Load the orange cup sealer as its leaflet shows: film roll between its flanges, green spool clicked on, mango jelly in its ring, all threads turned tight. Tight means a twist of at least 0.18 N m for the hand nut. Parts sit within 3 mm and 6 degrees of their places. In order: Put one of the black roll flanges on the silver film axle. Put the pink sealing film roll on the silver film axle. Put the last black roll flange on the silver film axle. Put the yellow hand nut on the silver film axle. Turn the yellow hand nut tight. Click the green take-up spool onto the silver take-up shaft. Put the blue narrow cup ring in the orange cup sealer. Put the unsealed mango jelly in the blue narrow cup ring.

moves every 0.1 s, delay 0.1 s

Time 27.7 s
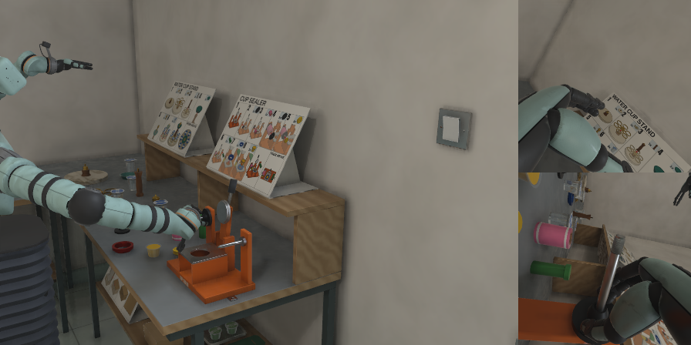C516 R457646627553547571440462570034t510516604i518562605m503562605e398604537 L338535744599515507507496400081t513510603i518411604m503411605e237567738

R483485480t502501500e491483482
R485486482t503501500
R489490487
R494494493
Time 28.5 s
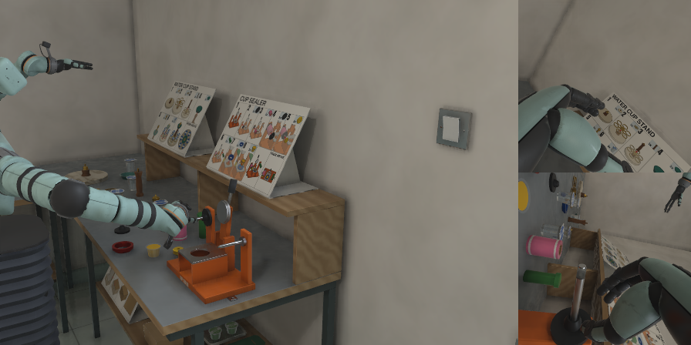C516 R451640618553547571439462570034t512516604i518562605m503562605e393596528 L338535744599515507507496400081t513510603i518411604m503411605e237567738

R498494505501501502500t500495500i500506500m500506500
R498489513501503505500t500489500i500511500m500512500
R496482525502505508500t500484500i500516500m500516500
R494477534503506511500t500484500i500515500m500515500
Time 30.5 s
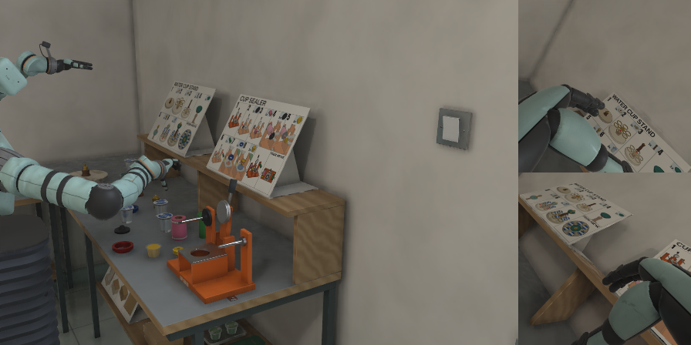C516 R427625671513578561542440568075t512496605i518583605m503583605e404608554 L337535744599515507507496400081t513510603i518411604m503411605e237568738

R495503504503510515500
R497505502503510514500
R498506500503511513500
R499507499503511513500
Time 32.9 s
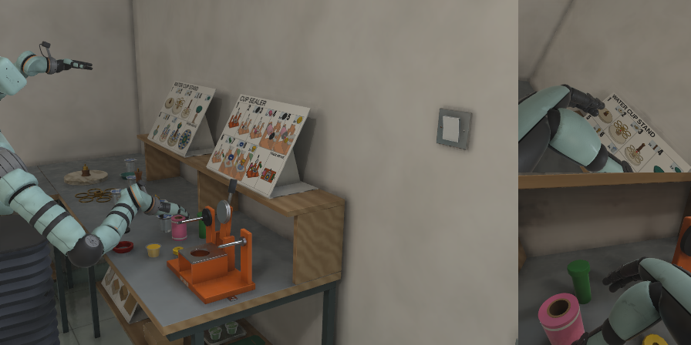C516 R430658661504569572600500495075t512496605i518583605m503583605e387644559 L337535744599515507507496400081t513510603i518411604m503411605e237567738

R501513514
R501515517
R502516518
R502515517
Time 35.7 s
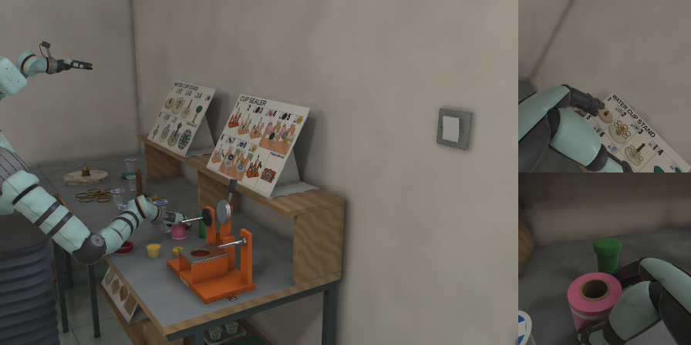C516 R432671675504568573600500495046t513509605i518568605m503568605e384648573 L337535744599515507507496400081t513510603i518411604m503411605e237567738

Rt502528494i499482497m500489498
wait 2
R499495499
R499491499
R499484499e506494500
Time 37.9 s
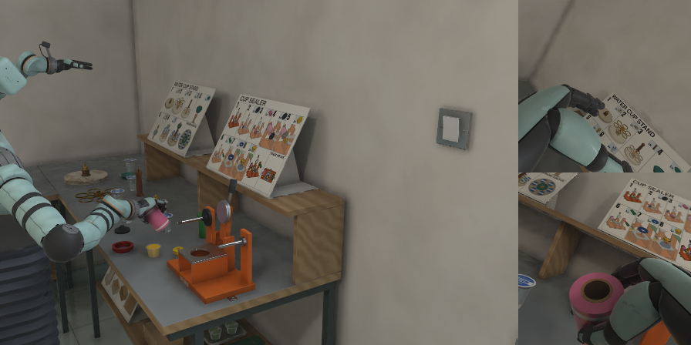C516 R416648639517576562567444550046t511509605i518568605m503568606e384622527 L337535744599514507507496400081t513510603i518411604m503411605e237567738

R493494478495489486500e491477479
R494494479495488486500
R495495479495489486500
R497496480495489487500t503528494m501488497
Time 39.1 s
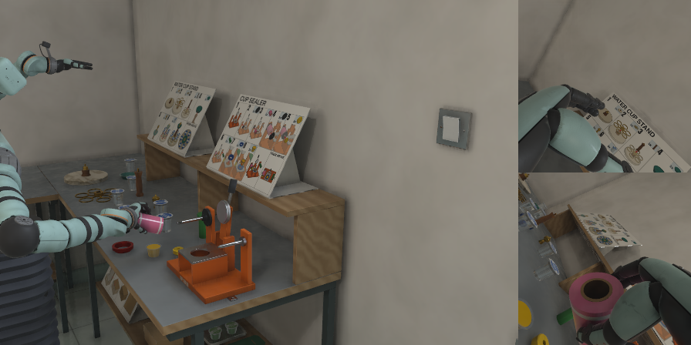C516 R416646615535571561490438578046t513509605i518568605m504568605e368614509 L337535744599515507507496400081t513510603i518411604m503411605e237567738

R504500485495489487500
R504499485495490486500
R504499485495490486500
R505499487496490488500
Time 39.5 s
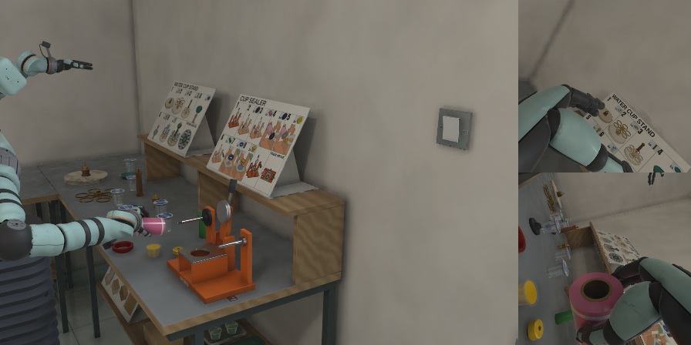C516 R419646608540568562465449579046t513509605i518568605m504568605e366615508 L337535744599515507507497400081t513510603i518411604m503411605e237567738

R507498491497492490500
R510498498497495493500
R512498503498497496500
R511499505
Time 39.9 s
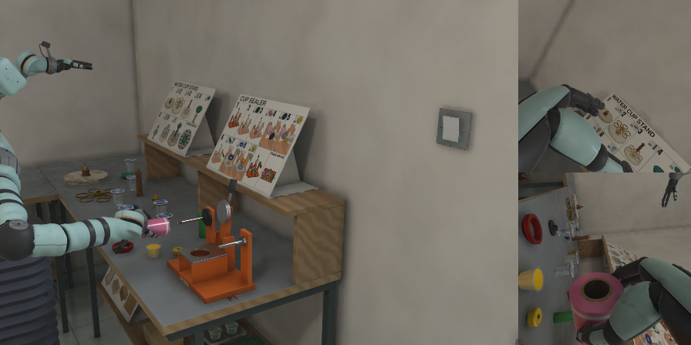C516 R423646607541566563452456576046t513509605i518568605m504568605e369615510 L337535744599515507507497400081t513510603i518411604m503411605e237567738

R507498504
R502497502
hold
hold
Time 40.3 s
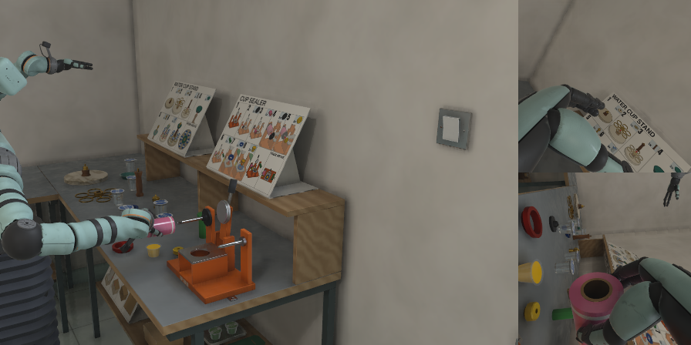C516 R425646608541566563452457576046t513509605i518568605m504568605e371615511 L337535744599515507507497400081t513510603i518411604m503411605e237567738

R499499499
hold
R500498501500500499500
R502498502500501498500
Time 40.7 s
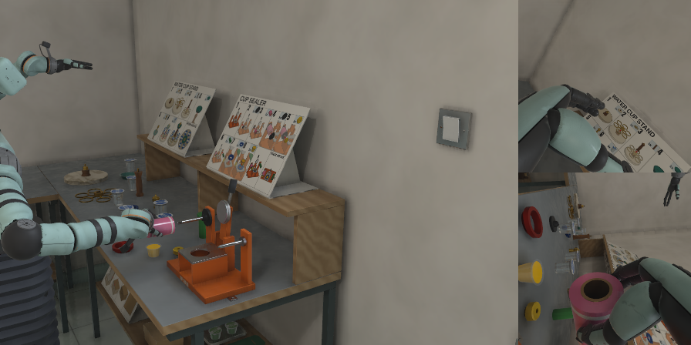C516 R426646608542565563452457576046t513509605i518568605m504568605e371615512 L337535744599515507507497400081t513510603i518411604m503411605e237567738

R504499503500502497500
R505499504500502497500
R506498505501501497500
R507498505
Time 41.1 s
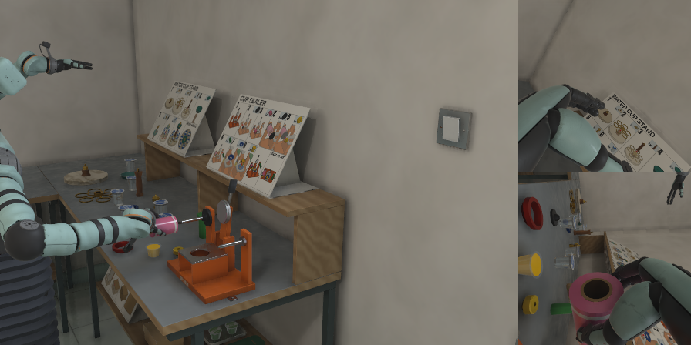C516 R429646610546563563452458577046t513509605i518568605m504568605e372617513 L337535744599515507507497400081t513510603i518411604m503411605e237567738

R509498506
R513498508
R517498510
R521498512
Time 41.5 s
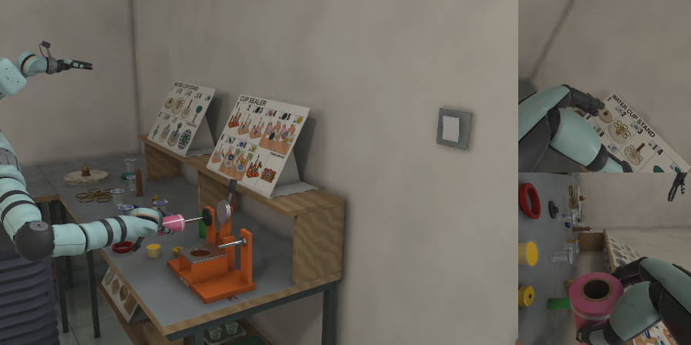C516 R435646614546563563452458577046t513509605i518568605m504568605e377618518 L337535744599515507507497400081t513510603i518411604m503411605e237567738

R523498513
R523498514
R521498513
R519497511
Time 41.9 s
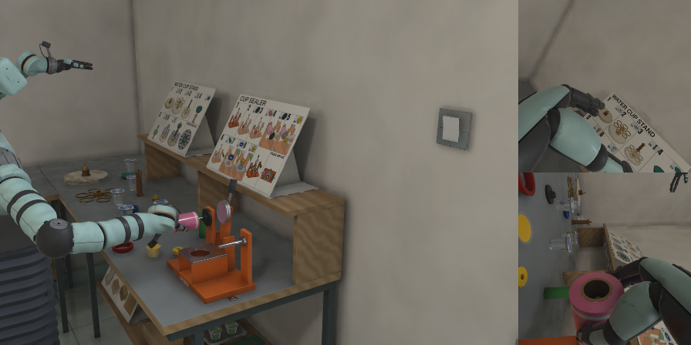C516 R445646621546563563452458577046t513509605i518568605m504568605e385621527 L338535744599515507507496400081t513510603i518411604m503411605e237567738

R515497508499501499500
R510498506
R505498503
R502497501
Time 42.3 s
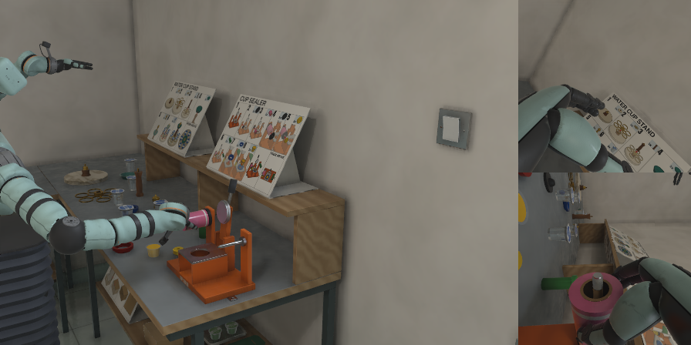C516 R450646624546563562452459578046t513509605i518568605m504568605e389621531 L338535744599515507507496400081t513510603i518411604m503411605e237567738

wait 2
R500499501
hold
Rt500521496i499486498m500492498
Rt500507500i500495500m500497500
Rt500499500i500501500m500501500
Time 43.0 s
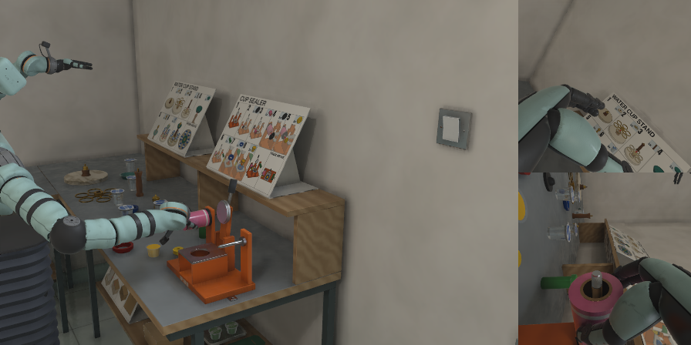C516 R450646624547563562452459578049t514507605i519569606m504568605e389621532 L337535744599515507507497400081t513510603i518411604m503411605e237567738

Rt500499500i500502500m500502500
Rt500499500i500502500m500502500
Rt500499500i500502500m500503500
Rt499495500i500505500m500505500
Rt499495500i499505500m500505500
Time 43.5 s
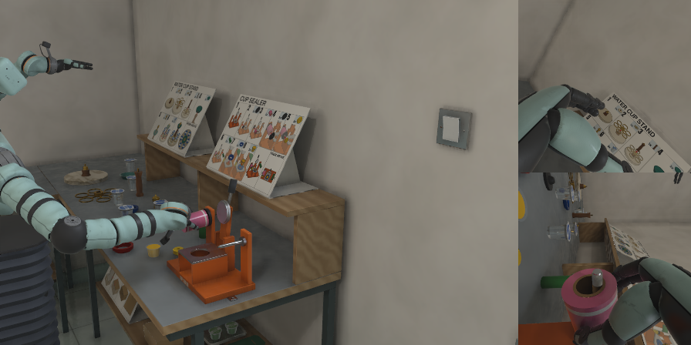C516 R451646624547563562452459578055t514505605i519572606m504572605e389621532 L338535744599515507507496400081t513510603i518411604m503411605e237567738

Rt499497500
Rt499500500
R499498499t499497500i500504500m500505500
R498497498t499495500i500506500m500507500
R496494495
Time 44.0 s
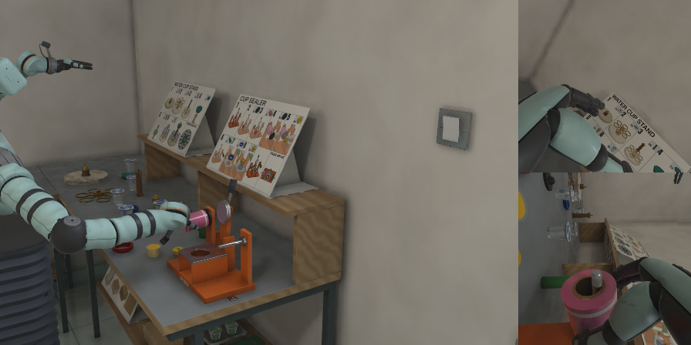C516 R451646624547563562452459578065t513500605i518577606m504578605e389621531 L337535744599515507507496400081t513510603i518411604m503411605e237567738

R492489490
R488484486e491494486
R485481483e488491483
R485480482
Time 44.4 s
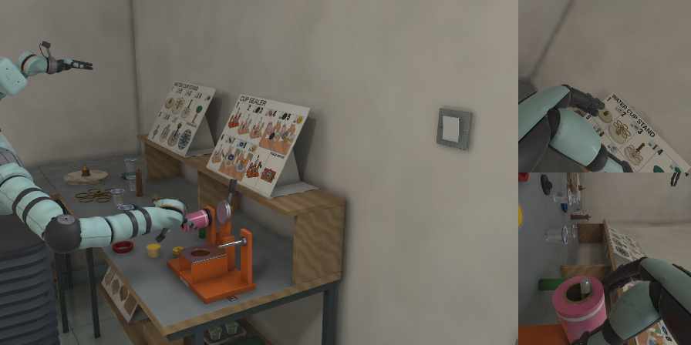C516 R447641619547563562452459578072t512497605i518581606m504582605e385617524 L337535744599515507507496400081t513510603i518411604m503411605e237567738

R488483485
R491489490
R496494495
hold
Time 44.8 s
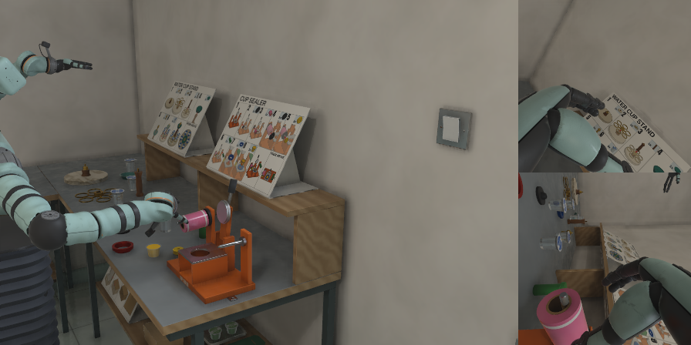C516 R443635613547563562452459578072t512497605i518581606m504582605e382613520 L337535744599515507507497400081t513510603i518411604m503411605e237567738

hold
hold
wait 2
R498499500
hold
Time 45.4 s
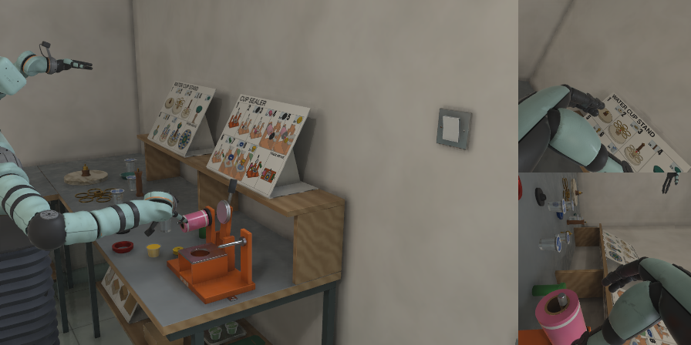C516 R442635613547563562452459578072t512497605i518581606m504582605e382613520 L337535744599515507507496400081t513510603i518411604m503411605e237567738

R498498500
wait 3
L499500499499501500500
L501503498497503500500
L504507496494505499500
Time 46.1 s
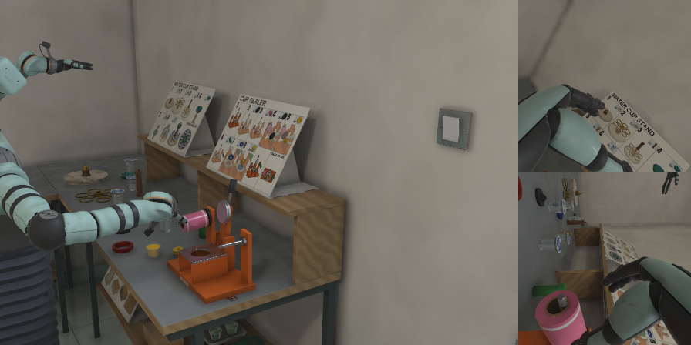C516 R442635613547563562452459578072t512497605i518581606m504582605e382613520 L338536743599515504505494400081t513510603i518411604m503411605e237568739

L507511493489507499500
L509514491486510499500
L511516487482513498500
L512518483477515498500
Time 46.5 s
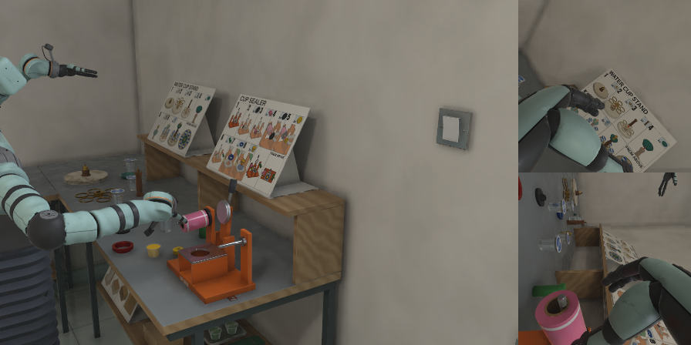C516 R442635613547563562452459578072t512497605i518581606m504582605e382613520 L344543738598509484487469406081t513510603i518411604m503410605e239572740

L513517479473517497500e505514506
L512516475469519496500e505516506
L511513472464520495500e507519507
L509507470459521495500e510521508
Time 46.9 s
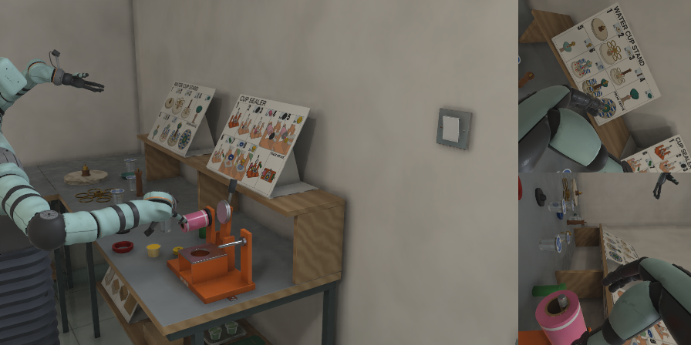C516 R442635613547563562452459578072t512497605i518581606m504582605e382613519 L350549726589486457460431440081t513510603i518411604m503410605e241578743

L507502470454521495500e510524508
L505495473449521495500e513525508
L504490479444521497500e515526507
L503485487440520499500e516527506
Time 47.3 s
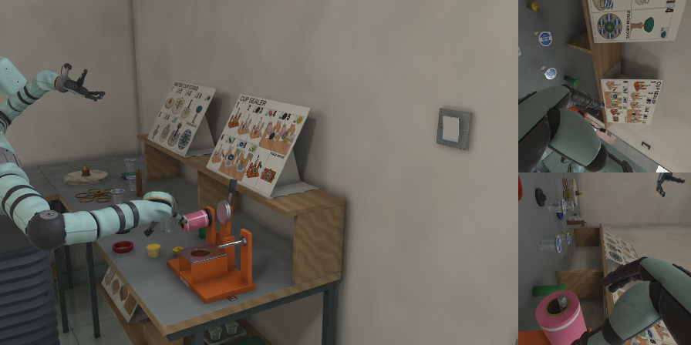C516 R442635613547563562452459578072t512497605i518581606m504582605e382613519 L352546716575448458447416509081t513510603i518411604m503410605e246588746

L504484496437518501500e518528505
L508486507434517503500e519530504
L513492516432517507500e523529502
L519501523432517511500e523529501
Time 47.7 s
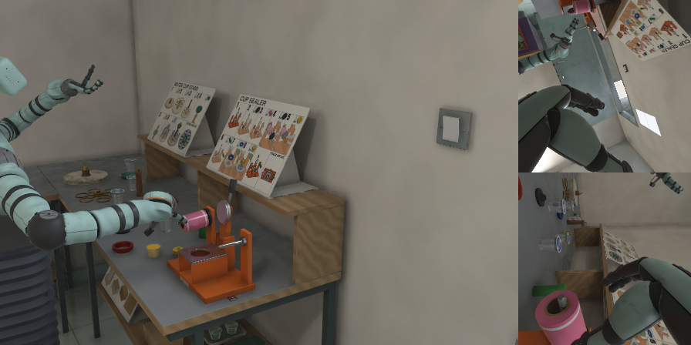C516 R442635613547563562452459578072t512497605i518581606m504582605e382613519 L356540720571430506462468587081t513510603i518411604m503410605e254600748

L526514526431516515500
L532528524432515519500
L536540517434514524500e525524496
L539552506436513528500e526522495
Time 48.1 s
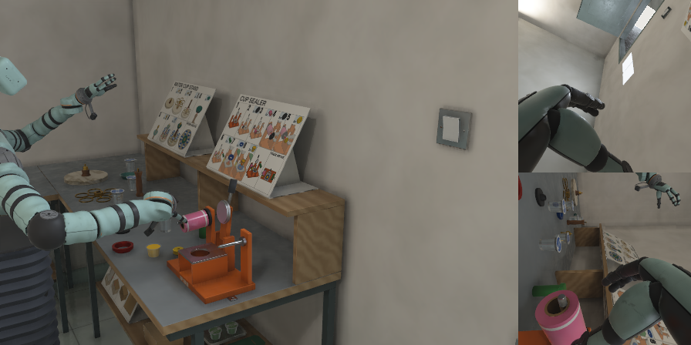C516 R442635613547563562452459578072t512497605i518581606m504582605e382613519 L371554732590479539479557579081t513510603i518411604m503410605e265611748

L540563493440512532500e529520494
L538569480446509536500e532515493
L531571469455506540500e533509493
L520565463467504540500e532504493
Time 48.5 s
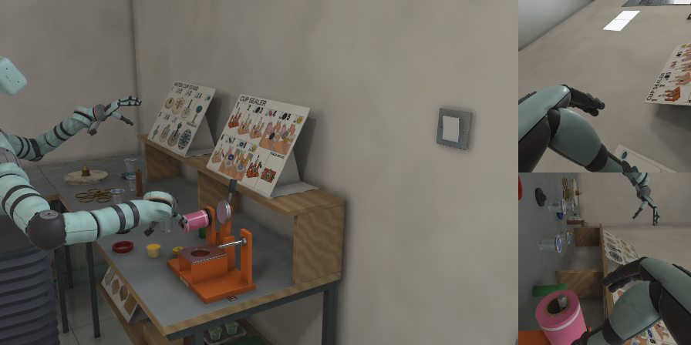C516 R442635613547563562452459578072t512497605i518581606m504582605e382613519 L388586724585551513447582520081t513510603i518411604m503410605e278619745

L510557462477502538500e531499494
L502549464486501535500e530496494
L495541467492501532500e528495494
L491533471497501528500e526493494
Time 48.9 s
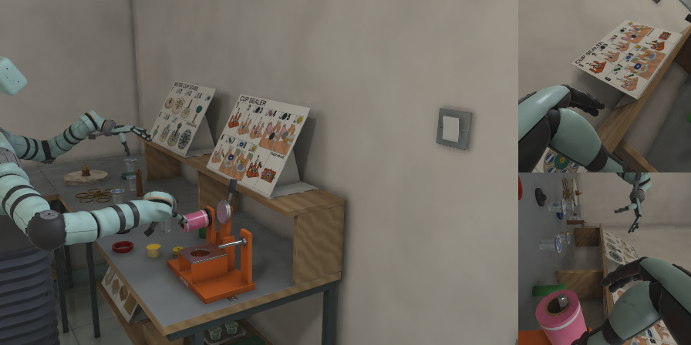C516 R442635613547563562452459578072t512497605i518581606m504582605e382613519 L389613706543590492410543502081t513510603i518411604m503410605e291619742

L488527476500501525500e523493493
L487522481503500522500e521494493
L487517484504501518500e519494493
L488513487504501515500e516495494
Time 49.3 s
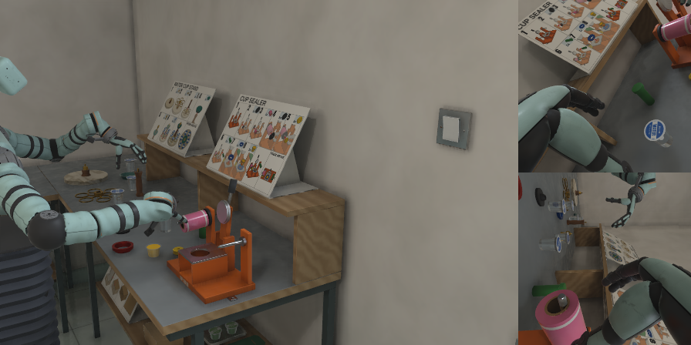C516 R442635613547563562452459578072t512497605i518581606m504582605e382613519 L384622698516599494401516504081t513510603i518411604m503410605e300616740

L490509492504501512500e513495495
L492505494504501509500e510496496
L494503496503501506500e507497497
L496501498e504499498
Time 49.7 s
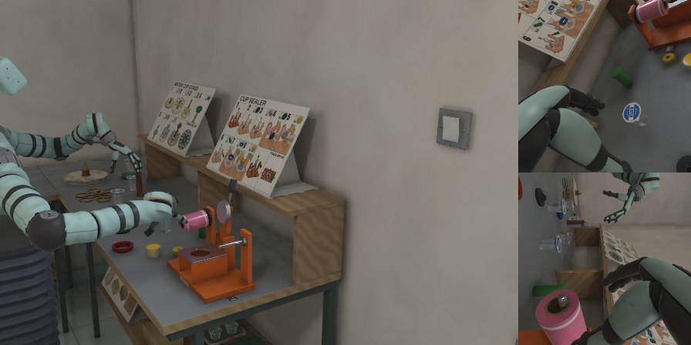C516 R443635613547563562452459578072t512497605i518581606m504582605e382613519 L381626695501600500400501505081t513510603i518411604m503410605e304614738

L497500499500500501500e502501499
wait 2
L499498501
hold
R499498501501501501500 L498502500500499500500t500495501i500505501m500505500
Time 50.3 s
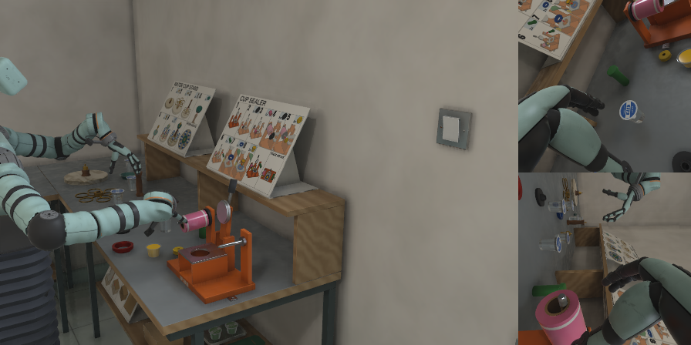C516 R442635613547563562452459578072t512497605i518581606m504582605e382613519 L380626695500600500400500505081t513510603i518411604m503410605e305615738

R500496501503503502500 L497509499500497500500
R501494501505506503500 L495521499500494500500i500505501m500505500
R502493502507509505500 L494533498500491500500t500497500i500501500m500501500
R502492502509511507500 L493542497501489500500t500490501i500506501m500502500e490529491
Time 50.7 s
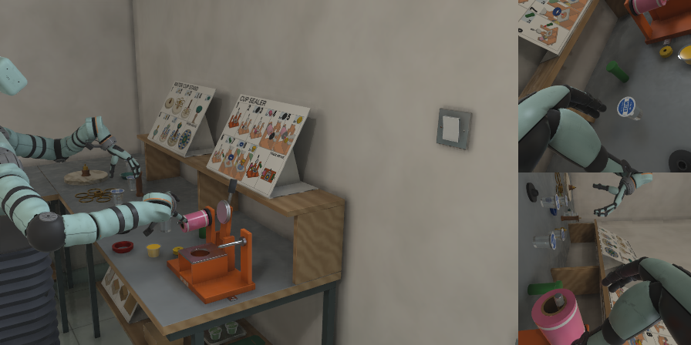C516 R443634614548562562459453578072t512497605i518581606m504582605e380615519 L379634694500600500400500498077t513505604i518416605m503416605e302620737

R503491502510512507500 L492546497501488499500t500498500i500502500m500502500e488533489
R504490503511513508500 L492546497500487499500t500494501i500504501m500503500e487532488
R504490504511513508500 L492545497500488500500t500503499i500499499
R504489504511513507500 L493537497500490500500m500501500
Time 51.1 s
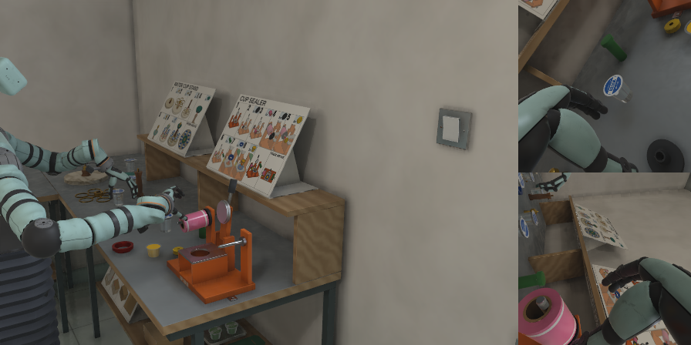C516 R446630615552559562481437575072t512497605i518581606m504582605e378618518 L376655693500600500402500480068t513499605i518420606m504418605e297634732

R504489503511513507500 L495525498500493500500i500498499
R504490503511513508500 L496513499500496500500t500502500
R504491503510513508500 L498504500
R504490503510513507500
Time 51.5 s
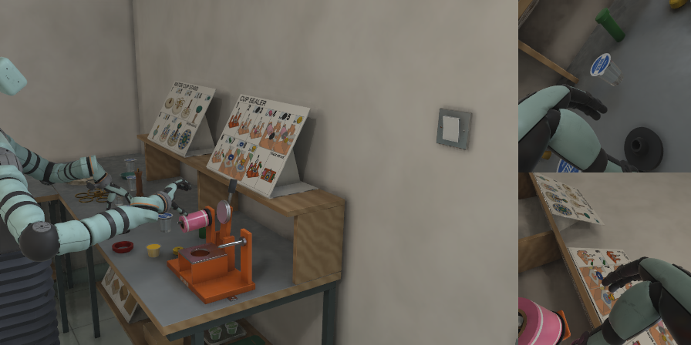C516 R448627616557556560505424565072t512497605i518581606m504582605e377619518 L375665692500600500404500471072t513503604i518419605m504418605e295638729

R503490503511513507500
R503490503511513508500
R503490503510513508500
R502491503510513507500
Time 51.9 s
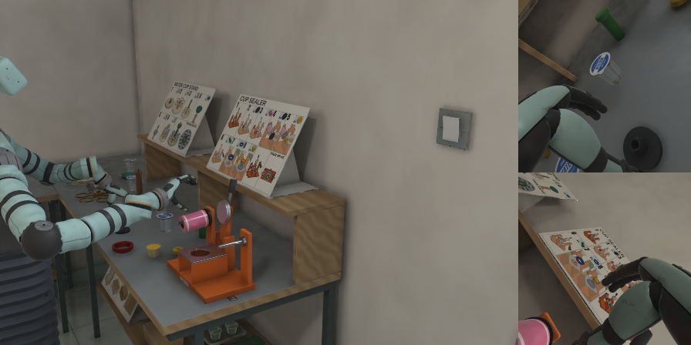C516 R451623617561554557527417549072t512497605i518581606m504582605e379618519 L375665692500600500404500471072t513503604i518419605m504418605e295638729

R501492502510513507500
R500492501510513508500
R500492501511513508500
R499493501511513507500
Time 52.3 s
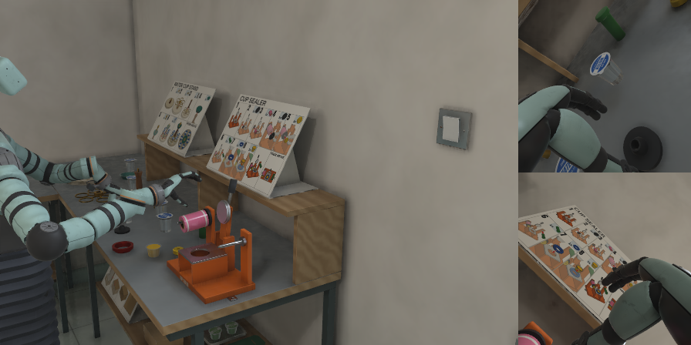C516 R452620618565554553546416529072t512497605i518581606m504582605e380622522 L375665692500600500404500471072t513503604i518419605m504418605e295638729

R498494500510513507500e504517514
R498494500510513508500e504517516
R497495499510514508500e502522519
R496496498510514508500e501524522
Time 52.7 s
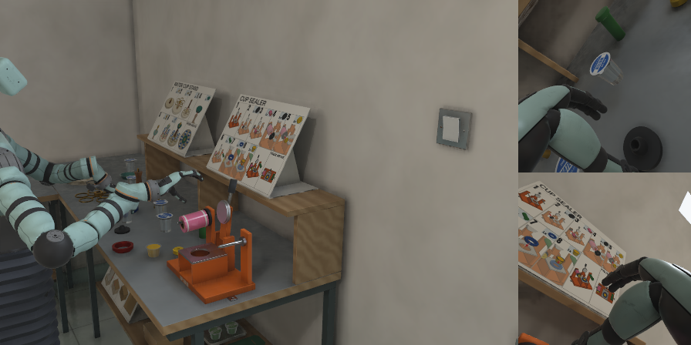C516 R452618617569555548560420505072t512497605i518581606m504582605e381631529 L375665692500600500404500471072t513503604i518419605m504418605e295638729

R495497498510513508500e500525524
R494497498511513507500e499526526
R494498498511513507500
R493499497510513508500
